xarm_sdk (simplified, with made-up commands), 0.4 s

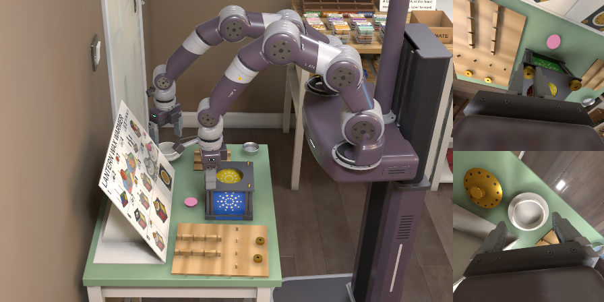R 566 -213 70, 0 0 -100, -74 -67 0, 92. L 448 113 131, 0 0 -100, 3 -100 0, 22. Base. Camera 552 1551 1213, -9 -82 -56, -100 9 1
right.set_servo_cartesian([565.5, -213.0, 69.6, 179.8, -0.1, -48.1])
right.set_gripper_position(836)
left.set_servo_cartesian([447.5, 112.8, 131.4, -179.9, 0.1, 2.0])
left.set_gripper_position(203)
base.move(0.0, 0.0, 0.0)

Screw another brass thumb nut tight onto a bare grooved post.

right.set_servo_cartesian([565.3, -213.0, 69.8, 179.8, -0.1, -48.1])
left.set_servo_cartesian([446.6, 112.8, 131.7, -179.9, 0.2, 2.2])
left.set_gripper_position(294)
